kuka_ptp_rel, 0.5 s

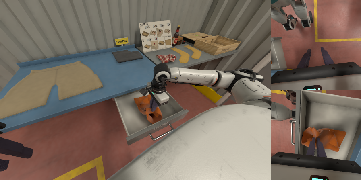R joints 45 68 -54 128 -106 94 -28, 343 -292 808, 0 0 -100, 99 -14 0, 9. L joints 97 60 -83 125 100 -99 65, 359 238 948, 0 0 -100, 1 100 0, 45. Torso joints 311. Base. Head -32 46. Camera 139 -42 1281, 59 -37 -72, -52 -85 0

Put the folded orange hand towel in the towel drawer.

R: PTP_REL {A1 -1.37, A2 -0.63, A3 -1.01, A4 -1.58, A5 -2.04, A6 -1.70, A7 -0.90}
R: GRIP(5.8)
